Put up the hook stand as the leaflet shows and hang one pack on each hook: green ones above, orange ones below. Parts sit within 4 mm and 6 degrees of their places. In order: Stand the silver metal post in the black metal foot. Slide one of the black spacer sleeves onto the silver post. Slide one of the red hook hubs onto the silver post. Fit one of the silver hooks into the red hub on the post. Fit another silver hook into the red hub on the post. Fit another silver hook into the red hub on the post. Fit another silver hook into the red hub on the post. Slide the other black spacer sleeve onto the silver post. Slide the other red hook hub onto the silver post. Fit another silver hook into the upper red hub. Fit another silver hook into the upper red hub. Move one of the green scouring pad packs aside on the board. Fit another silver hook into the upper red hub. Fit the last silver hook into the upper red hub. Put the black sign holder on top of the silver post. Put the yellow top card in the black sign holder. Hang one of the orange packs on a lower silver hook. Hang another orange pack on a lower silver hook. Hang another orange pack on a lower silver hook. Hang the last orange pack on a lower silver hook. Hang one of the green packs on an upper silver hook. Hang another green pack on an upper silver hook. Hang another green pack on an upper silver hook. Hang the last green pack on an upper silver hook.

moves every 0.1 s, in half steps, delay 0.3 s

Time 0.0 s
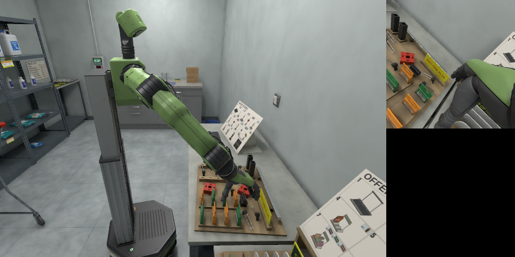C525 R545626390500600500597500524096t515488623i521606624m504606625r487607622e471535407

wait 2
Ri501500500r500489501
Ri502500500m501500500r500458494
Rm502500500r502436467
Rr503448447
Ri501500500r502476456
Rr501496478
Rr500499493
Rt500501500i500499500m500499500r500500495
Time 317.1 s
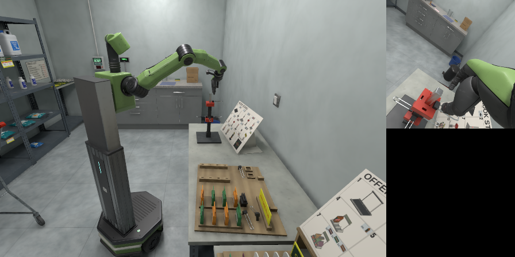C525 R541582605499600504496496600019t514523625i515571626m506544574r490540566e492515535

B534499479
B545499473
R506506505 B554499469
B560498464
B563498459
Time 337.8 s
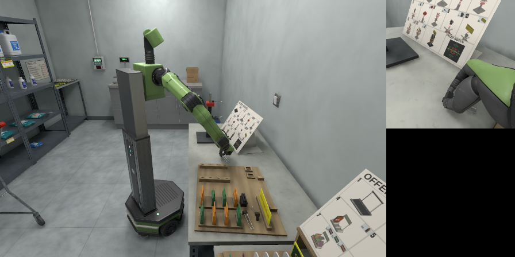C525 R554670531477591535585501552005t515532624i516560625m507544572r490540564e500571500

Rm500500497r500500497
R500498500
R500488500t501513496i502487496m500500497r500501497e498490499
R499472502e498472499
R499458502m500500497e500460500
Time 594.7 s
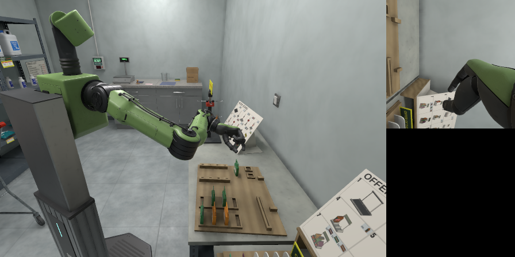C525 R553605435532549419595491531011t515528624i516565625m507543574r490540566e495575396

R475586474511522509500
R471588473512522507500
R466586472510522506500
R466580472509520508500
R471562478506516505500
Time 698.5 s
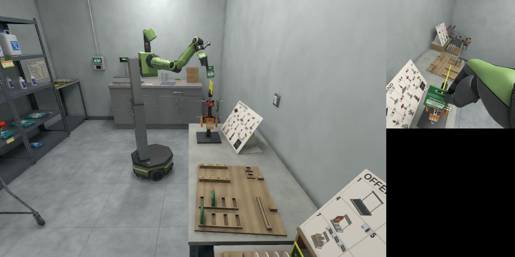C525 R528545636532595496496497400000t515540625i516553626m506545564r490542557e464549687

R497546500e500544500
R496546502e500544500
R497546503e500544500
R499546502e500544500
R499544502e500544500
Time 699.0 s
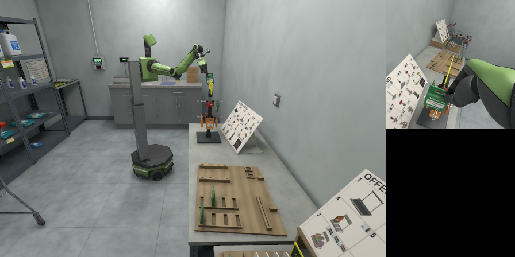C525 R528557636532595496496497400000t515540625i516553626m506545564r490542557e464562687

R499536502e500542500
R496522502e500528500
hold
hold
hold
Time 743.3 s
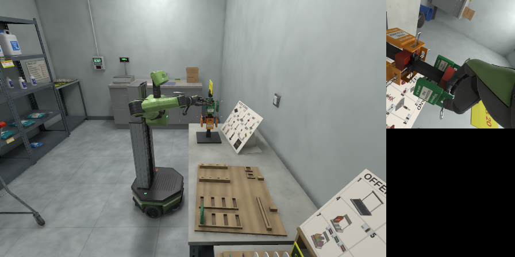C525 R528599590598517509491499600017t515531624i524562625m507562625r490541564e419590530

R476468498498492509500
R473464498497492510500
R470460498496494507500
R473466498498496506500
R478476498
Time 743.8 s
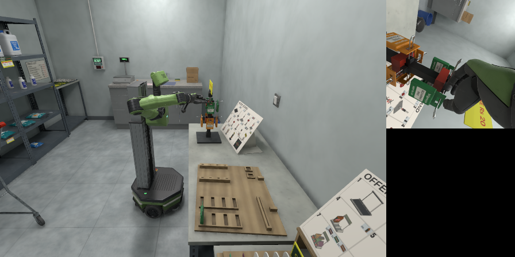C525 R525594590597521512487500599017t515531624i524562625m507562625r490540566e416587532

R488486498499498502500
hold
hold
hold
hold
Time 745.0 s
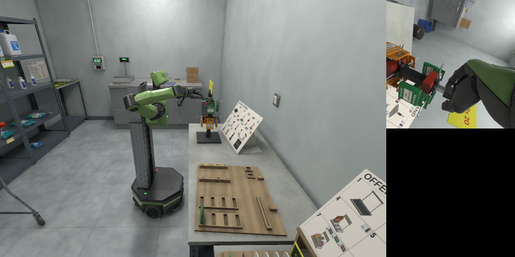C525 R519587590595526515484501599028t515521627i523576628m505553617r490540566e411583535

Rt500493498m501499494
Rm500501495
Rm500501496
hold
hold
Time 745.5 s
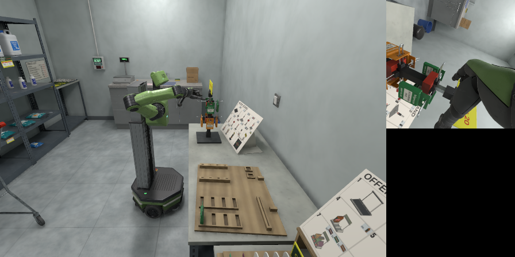C525 R519587590595526515484501599069t515488623i515601625m506543577r490540566e411583535

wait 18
R482482506500498500500t500510501i500495500
R460464511i500490500
R436448517499496502500t500509501
R421444520t500507501
R414448519499496504500t500509501i500502500
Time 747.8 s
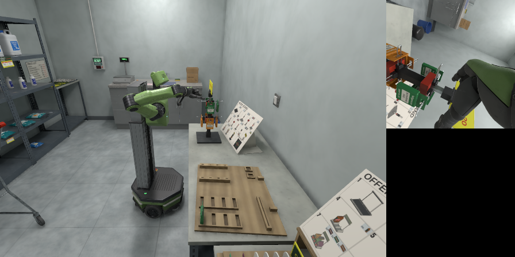C525 R516584591595526516483501599063t515493624i515597626m506543574r490540566e410583535

R409456518t500503500i500501500
R406460515497500503500i500499500
R406468513497502503500
R423478508497502503500
R448488506
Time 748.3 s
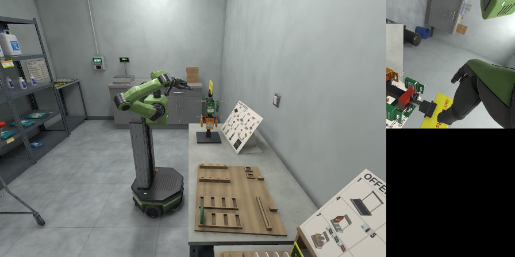C525 R494571596594529518481502598049t515504625i515592626m506543574r490540566e395583540

R477494502
R494500500
hold
hold
R500498500
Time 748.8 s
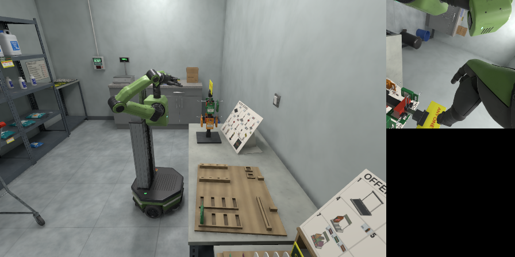C525 R479567597594531516482503598050t515502624i515591625m506543574r490540566e384588544

R502492501e499490502
R502480501e499476502
R500466503e499464502
R500454503e499458502
R500446503e499456502
R502444501e499456502
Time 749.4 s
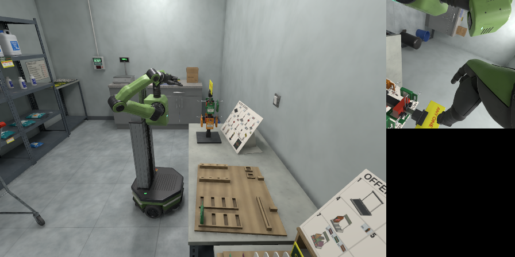C525 R479565597594531516482503598050t515502624i515591625m506543574r490540566e384586544

R502446501e499456502
R500452503e499456502
R502452504e499456502
R502452504e499456502
R502450504e499456502
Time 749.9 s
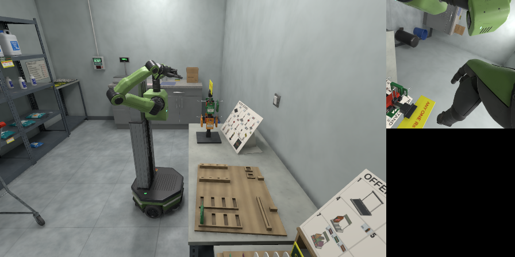C525 R479551597594530516482503598050t515502624i515591625m506543574r490540566e384574544

R500450503e499456502
R500452503e499456502
R502460504e500454500
R502474504e502462501
Re500482500
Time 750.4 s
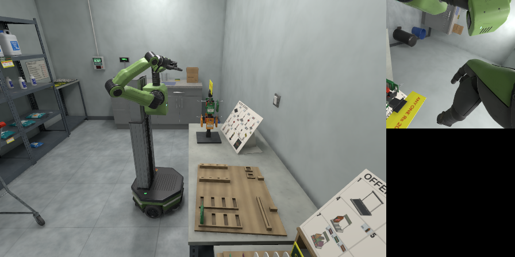C525 R479539597594530516482503598050t515502624i515591625m506543574r490540566e384562544

R500498500
hold
hold
hold
B500500501
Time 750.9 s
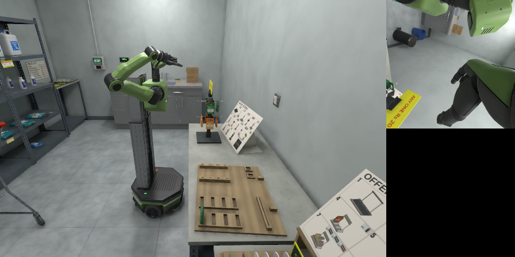C525 R479533597594531516482503598050t515502624i515591625m506543574r490540566e384555544

B500500504
B500500511
B500500520
B500500528
B500500535
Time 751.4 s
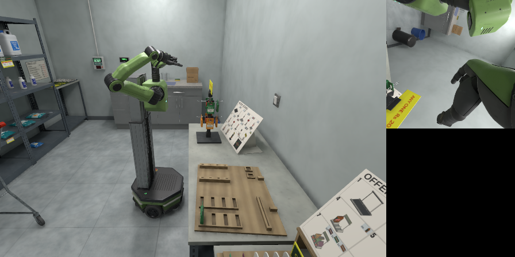C525 R480533598594531517481503598050t515502624i515591625m506543574r490540566e385555544

R502500501 B500500542
B500500549
B500500555
B500500561
B500500567
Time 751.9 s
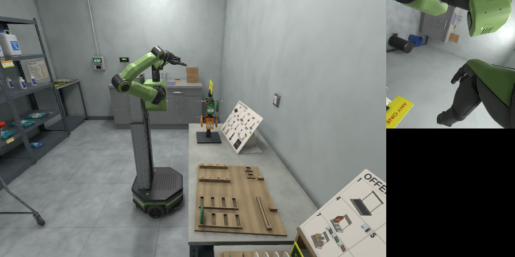C525 R486533606591531529469503595050t515502624i515591625m506543574r490540566e397555541

B500500571
R500500503 B500500575
B500500578
B500500581
B500500582
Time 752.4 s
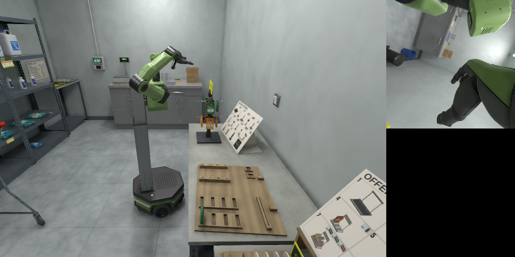C525 R494533625581531550447503585050t515502624i515591625m506543574r490540566e423555540

B500500583
B500500584
B500500584
B500500582
B500500579
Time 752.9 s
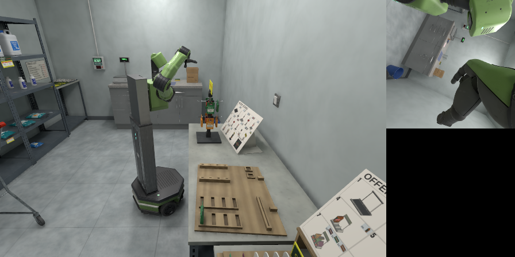C525 R498533650562531572424503564050t515502624i515591625m506543574r490540566e455555547

B500500577
B500500573
B500500569
B500500564
B500500558
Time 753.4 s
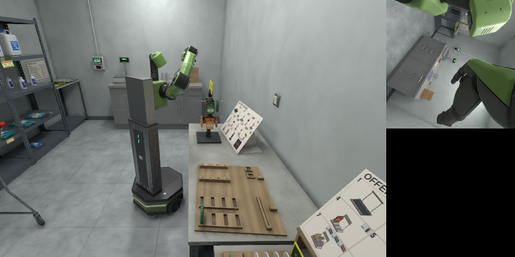C525 R495533675538531587408503539050t515502624i515591625m506543574r490540566e484555564

B500500551
B500500545
B500500539
B500500531
B500500523
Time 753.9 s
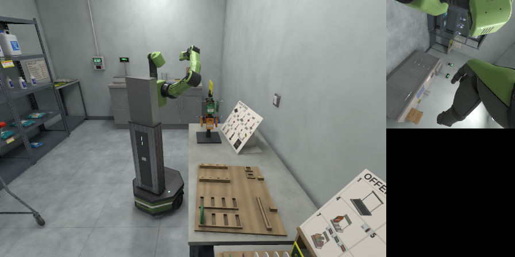C525 R487533692518531593402503517050t515502624i515591625m506543574r490540566e502555583

B500500515
R500498497 B500500507
B497500501
B489500498
B480500497
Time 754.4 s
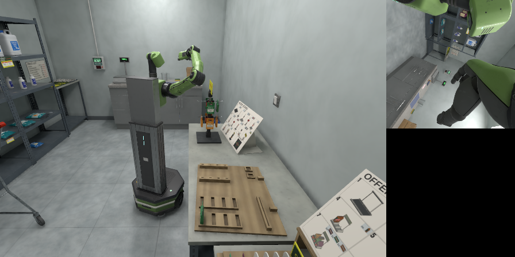C525 R483533699509531595400503508050t515502624i515591625m506543574r490540566e509555593

B470500496
B461500495
B453500494
B446500493
B440501492
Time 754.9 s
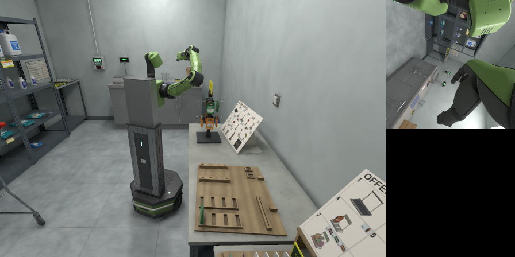C525 R480533689509531595400503509050t515502624i515591625m506543574r490540566e506555585

B436501491
B433501493
B431500493
R499500502 B431500492
B432501491
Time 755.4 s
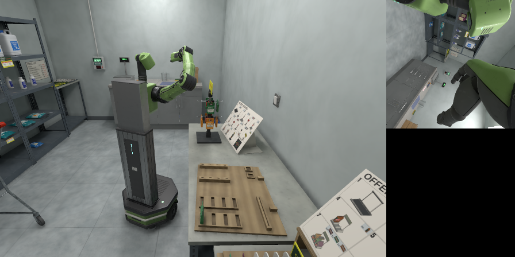C525 R469533653512531594401503512050t515502624i515591625m506543574r490540566e491555547

B436501491
B439500494
B444500495
B451500493
B459500494
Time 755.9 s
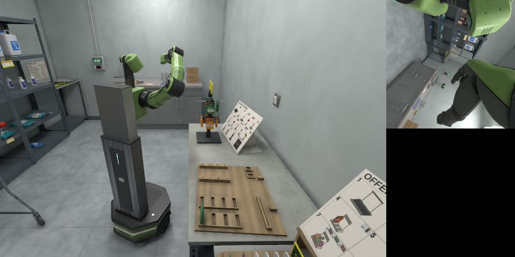C525 R457533621515531594401503515050t515502624i515591625m506543574r490540566e478555518

B467500496
B476500497
B486500498
hold
hold
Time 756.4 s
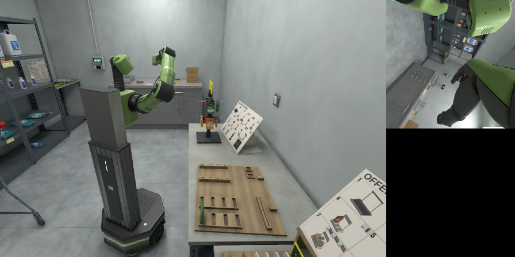C525 R448533599517531594401503516050t515502624i515591625m506543574r490540566e467555493

B500500500
B498500497
B495500489
B490500478
B486500467
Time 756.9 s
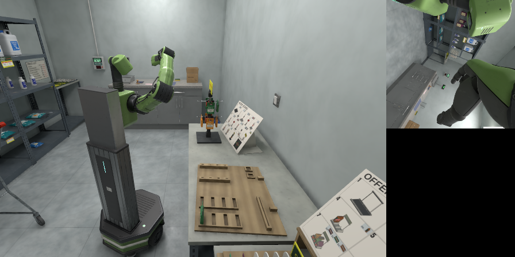C525 R448533597517531593401503517050t515502624i515591625m506543574r490540566e465555489

B482501457
R498498496 B478501448
B474501441
B471502434
B469502428
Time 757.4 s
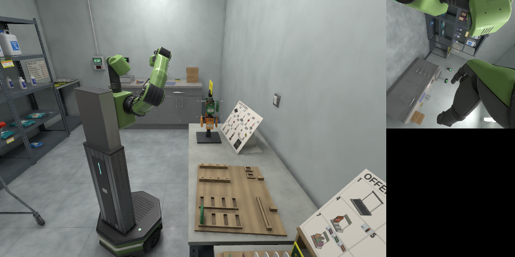C525 R449533583527531591404503528050t515502624i515591625m506543574r490540566e456555476

B467502424
B466503422
B465503419
B465503421
B466503423
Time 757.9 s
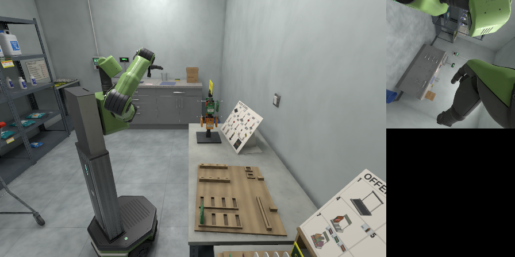C525 R444533544553531579416503554050t515502624i515591625m506543574r490540566e416555439

B467503425
B469502430
B471502435
R500500503 B474502440
B477502448
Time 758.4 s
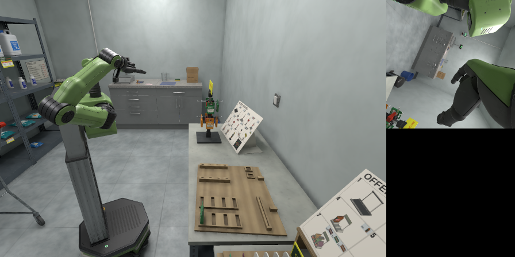C525 R430533513572531562433503575050t515502624i515591625m506543574r490540566e380555420

B481501457
B485501467
B489501476
B494501485
R503502503
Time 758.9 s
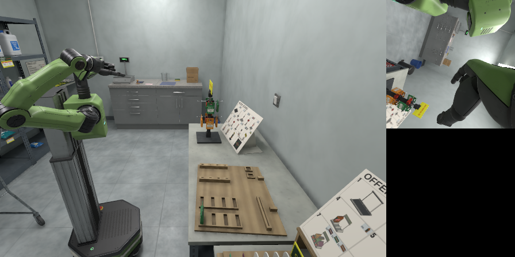C525 R413533492583531547450503586050t515502624i515591625m506543574r490540566e344555411

hold
hold
hold
hold
B500500500
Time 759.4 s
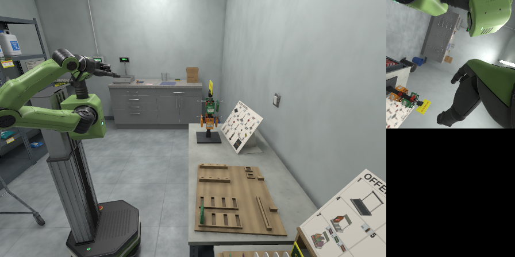C525 R411533489584531544453503588050t515502624i515591625m506543574r490540566e336555410

R502510501e500510500
R502522501e500522500
R500534500e500534500
R498544499e500540500
R498554499e502542501
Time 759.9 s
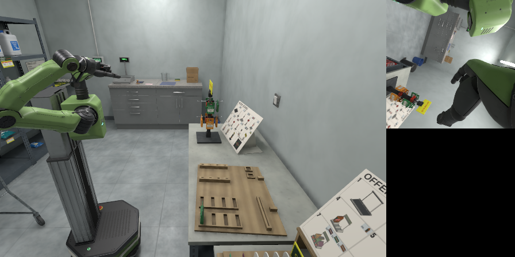C525 R411535489584531544453503588050t515502624i515591625m506543574r490540566e336556410

R500556500e502542501
R501550498e500544500
R500548497e500544500
R500548497e500544500
R500550497e500544500
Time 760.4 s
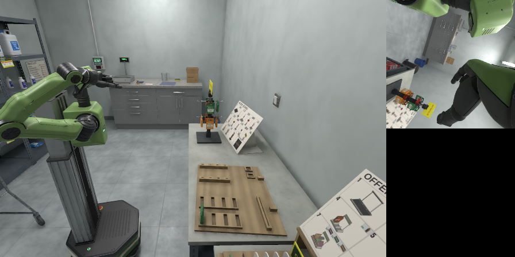C525 R410547490584532544452504588050t515502624i515591625m506543574r490540566e336566410

R500550497e500544500
R500550497e500544500
R500548497e500544500
R500548497e500544500
R500548497e500544500
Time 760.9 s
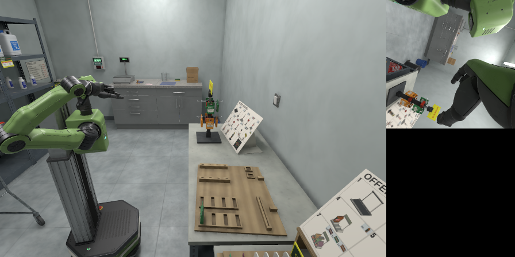C525 R410560490584532544452504588050t515502624i515591625m506543574r490540566e336579410

R500544497e500544500
R500536497e500546500
R500522497e500532500
hold
hold
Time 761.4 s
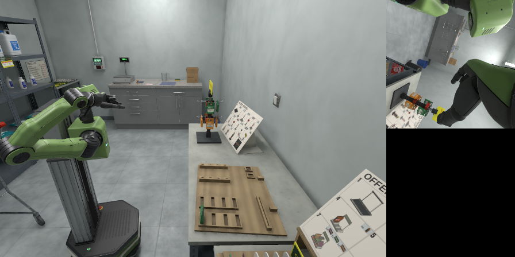C525 R410572490584532544453504588050t515502624i515591625m506543574r490540566e336591410

hold
hold
R500502500
R503498500503500500500
R510486501510502501500
R520474498518504500500
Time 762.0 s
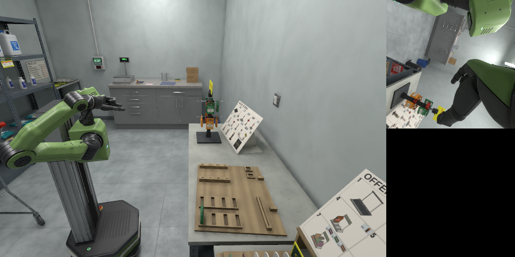C525 R410574489584531544453503588050t515502624i515591625m506543574r490540566e336595410

R531462494527504499500
R536454491535504498500
R539452488537504500500
R539452488537504500500
R538452485537504502500
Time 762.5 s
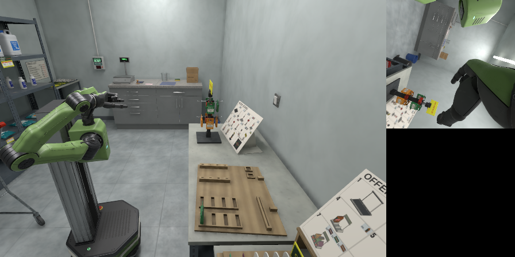C525 R415567488585523546455489589050t515502624i515591625m506543574r490540566e340597408

R538456480537506502500
R540458474537506502500
R540460471536504504500
R543462468536504504500
R543466468536506504500
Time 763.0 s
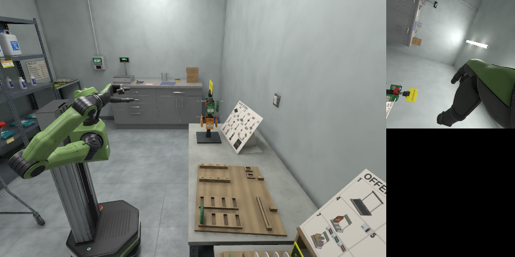C525 R427553482588507548460456580050t515502624i515591625m506543574r490540566e352604403

R544470466536506504500
R544472464535504505500
R543476461536504507500
R543478461536504507500
R543482458536506507500
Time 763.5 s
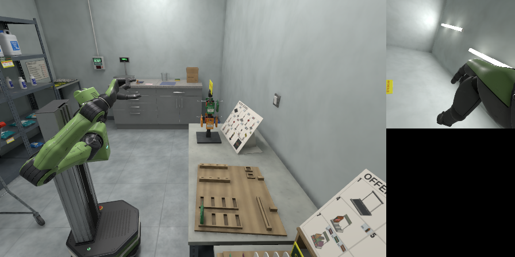C525 R438545473589496545464432564050t515502624i515591625m506543574r490540566e360608401

R546486455535506508500
R547492453535504508500
R547494453535504508500
R547500453535506508500
R547504453536506510500
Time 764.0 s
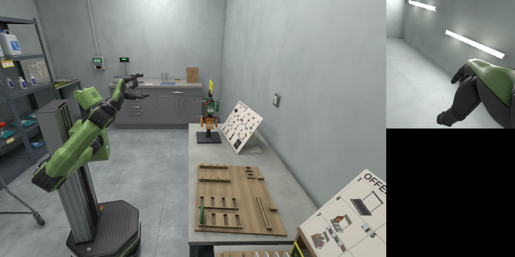C525 R450540461591488539472412539050t515502624i515591625m506543574r490540566e369615400

R548508449535506511500
R549512447534506510500
R551518449534506510500
R552524447535506511500
R551526449535506511500
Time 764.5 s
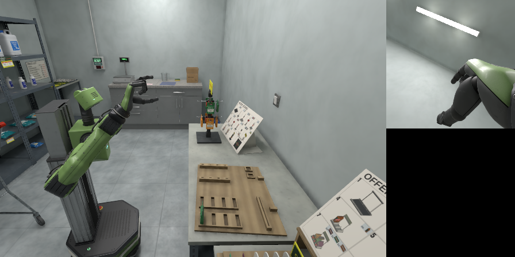C525 R463541447594485530482402509050t515502624i515591625m506543574r490540566e378622400

R547530450535506511500
R547534450534506513500
R545538452534506513500
R545544452534508513500
R546550455534508513500
